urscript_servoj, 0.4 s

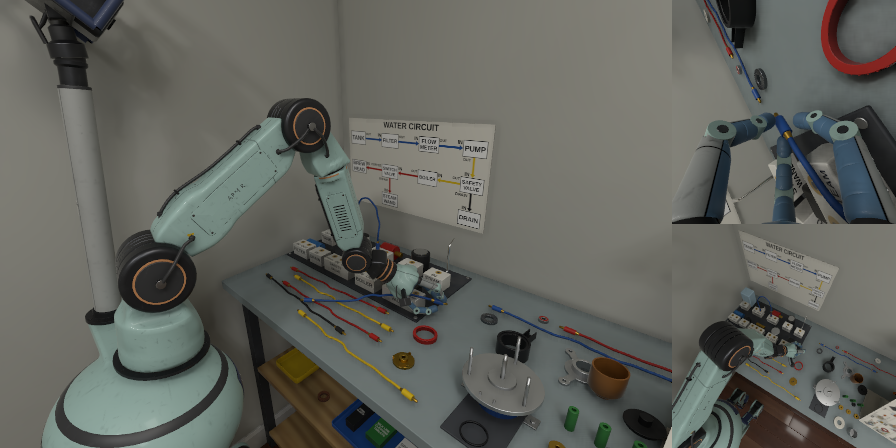R joints 9 42 115 -139 41 25, 554 -212 44, 59 -55 -58, 5 75 -66, 24, tips 0 -20 147, 17 10 147, -17 10 147. Torso joints 274. Base. Camera -147 -632 590, 61 70 -38, 74 -67 -5
servoj([0.1651, 0.7266, 2.0130, -2.4226, 0.7221, 0.4347])
rq_move(213)
set_thumb([0.000, -0.020, 0.147])
set_index([0.017, 0.010, 0.147])
set_middle([-0.017, 0.010, 0.147])
set_torso([0.274])
set_base([0.000, 0.000, 0.0000])

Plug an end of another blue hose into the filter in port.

servoj([0.1654, 0.7261, 2.0133, -2.4235, 0.7227, 0.4372])
rq_move(232)
set_thumb([0.000, -0.015, 0.147])
set_index([0.012, 0.007, 0.147])
set_middle([-0.012, 0.007, 0.147])
